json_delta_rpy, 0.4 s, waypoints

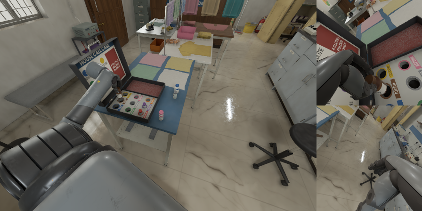R 377 -261 369, -1 -1 -100, 100 -1 -1, 96, tips 17 -13 122, 29 106 123, 6 107 125, -18 107 121. L 436 596 140, 0 -1 -100, -85 -53 0, 19, tips 16 -30 123, 25 -66 125, 6 -65 124, -14 -43 56. Base. Head 35 49. Camera 114 46 637, 54 38 -75, 58 -82 0

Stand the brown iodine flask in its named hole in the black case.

{"right": {"position": {"x": 0.1, "y": -0.4, "z": -0.2}}, "left": {"position": {"x": -2.6, "y": 4.2, "z": -18.0}, "rotation": {"roll": 0.1, "pitch": 0.0, "yaw": 0.5}, "grip": 0.05, "thumb": {"thumb_x": 1.8, "thumb_y": -14.9, "thumb_z": -4.0}, "index": {"index_x": -1.0, "index_y": 8.0, "index_z": -2.0}, "middle": {"middle_x": 0.0, "middle_y": 6.3, "middle_z": -2.3}, "ring": {"ring_x": 0.2, "ring_y": 0.7, "ring_z": 0.6}}}
